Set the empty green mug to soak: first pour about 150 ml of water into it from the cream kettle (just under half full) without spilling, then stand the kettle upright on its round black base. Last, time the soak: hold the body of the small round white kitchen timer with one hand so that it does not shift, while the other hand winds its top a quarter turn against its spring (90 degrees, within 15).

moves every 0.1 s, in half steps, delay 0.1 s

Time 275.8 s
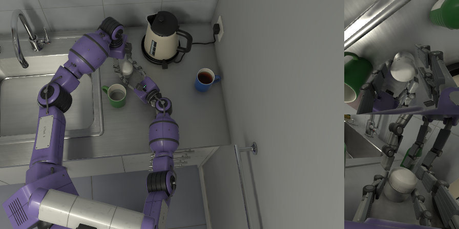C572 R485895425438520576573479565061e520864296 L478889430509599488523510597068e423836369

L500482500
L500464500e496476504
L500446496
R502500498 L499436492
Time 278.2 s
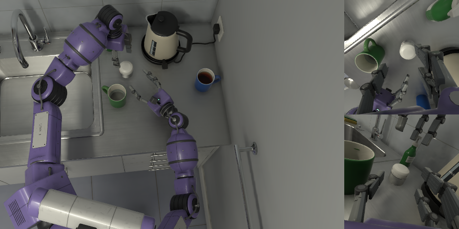C572 R500886407438520576573479565078e543875276 L478864426509599488523510597068e421824371

hold
hold
hold
hold
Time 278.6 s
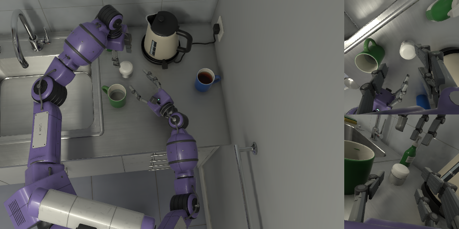C572 R500886407438520576573479565078e543875276 L478864426509599488523510597068e421824371

hold
hold
hold
hold
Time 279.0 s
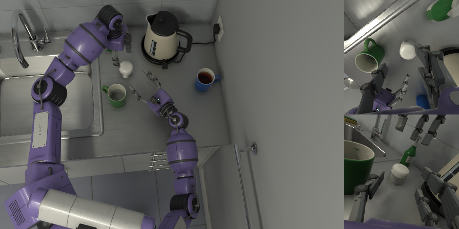C572 R500886407438520576573479565078e543875276 L478864426509599488523510597068e421824371

done
